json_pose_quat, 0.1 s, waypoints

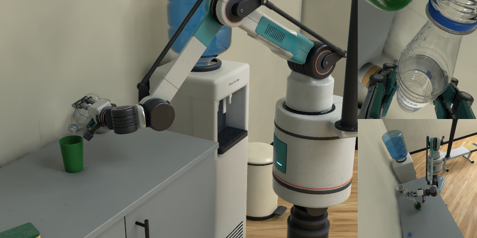R 820 11 144, 43 -88 -18, 36 -2 93, 57. Camera 825 1665 745, -17 -91 -36, -98 20 -3
{"arm": {"position": [0.820, 0.011, 0.144], "rotation": [0.638, 0.712, 0.290, 0.043], "gripper": 0.057}}

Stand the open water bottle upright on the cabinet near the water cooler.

{"arm": {"position": [0.785, 0.006, 0.130], "rotation": [0.496, 0.815, 0.246, 0.168], "gripper": 0.051}}
